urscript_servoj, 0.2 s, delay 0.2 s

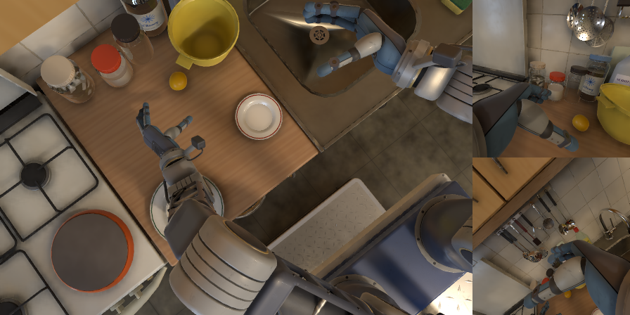R joints -10 -10 -10 137 -44 -32 129, 639 -36 468, 51 86 -10, 83 -51 -21, 81, tips 13 -10 103, 18 89 104, 3 90 105, -11 90 102. L joints 24 50 10 117 -27 -50 65, 781 189 117, 53 -63 -56, -79 -61 -5, 81, tips 12 11 103, 17 -89 104, 3 -90 105, -11 -90 102. Torso joints 611. Camera 528 198 990, 9 -8 -99, -61 -79 1
servoj([-0.1684, -0.1731, -0.1751, 2.3994, -0.7689, -0.5656, 2.2513]) # right
rq_move(0) # right
set_thumb([0.013, -0.010, 0.103]) # right
set_index([0.018, 0.089, 0.104]) # right
set_middle([0.003, 0.090, 0.105]) # right
set_ring([-0.011, 0.090, 0.102]) # right
servoj([0.4215, 0.8644, 0.1702, 2.0442, -0.4731, -0.8670, 1.1301]) # left
rq_move(0) # left
set_thumb([0.012, 0.011, 0.103]) # left
set_index([0.017, -0.089, 0.104]) # left
set_middle([0.003, -0.090, 0.105]) # left
set_ring([-0.011, -0.090, 0.102]) # left
set_torso([0.611])

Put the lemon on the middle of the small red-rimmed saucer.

servoj([-0.1688, -0.1736, -0.1752, 2.3993, -0.7702, -0.5655, 2.2525]) # right
servoj([0.2946, 1.0245, 0.1620, 1.8593, -0.3663, -0.8721, 1.0902]) # left
